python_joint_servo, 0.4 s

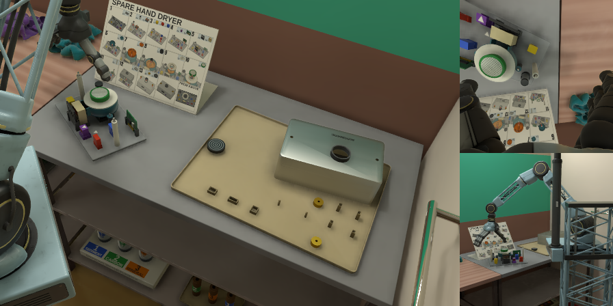R joints -41 40 33 99 -25 47 -36, 350 631 1001, -3 4 -100, -50 87 5, 152, tips 0 -118 157, 30 118 160, 0 119 160, -30 119 160. Torso joints 551. Base. Camera 196 -561 1823, 37 59 -72, 89 -44 9
arm.servo_j([-0.715, 0.701, 0.568, 1.721, -0.431, 0.821, -0.629])
arm.gripper.move(0.152)
arm.move_thumb(0.000, -0.118, 0.157)
arm.move_index(0.030, 0.118, 0.160)
arm.move_middle(0.000, 0.119, 0.160)
arm.move_ring(-0.030, 0.119, 0.160)
torso.move(0.551)
base.move(0.000, 0.000, 0.000)

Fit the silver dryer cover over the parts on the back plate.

arm.servo_j([-0.658, 0.659, 0.570, 1.741, -0.402, 0.839, -0.640])
arm.move_thumb(0.000, -0.109, 0.165)
arm.move_index(0.030, 0.107, 0.167)
arm.move_middle(0.000, 0.105, 0.169)
arm.move_ring(-0.030, 0.107, 0.167)
